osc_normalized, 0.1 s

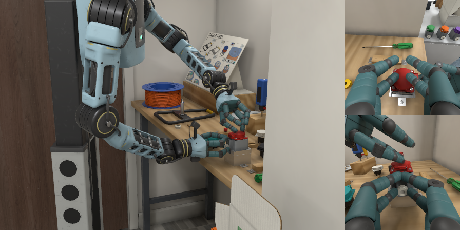R 390 43 78, 92 40 0, 40 -91 -7, 0, tips 19 -7 127, 19 3 125, -19 16 130, -19 -15 130. L 441 61 135, 39 -73 -57, -88 -47 0, 11, tips 19 14 131, 19 -14 131, -19 -14 131, -19 15 131. Base. Camera 293 -1351 575, -6 96 -28, 100 6 -1

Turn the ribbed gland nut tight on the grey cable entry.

[0.004, -0.008, 0.000, 0.053, 0.040, 0.001, 1.00, 0.000, -0.037, 0.018, 0.000, 0.063, 0.031, 0.000, 0.056, 0.037, 0.000, -0.056, 0.037, 0.000, 0.000, 0.000, 0.000, 0.000, 0.000, 0.79, 0.000, 0.000, 0.000, 0.000, 0.000, 0.000, 0.000, 0.000, 0.000, 0.000, 0.000, 0.000, 0.000, 0.000, 0.000]
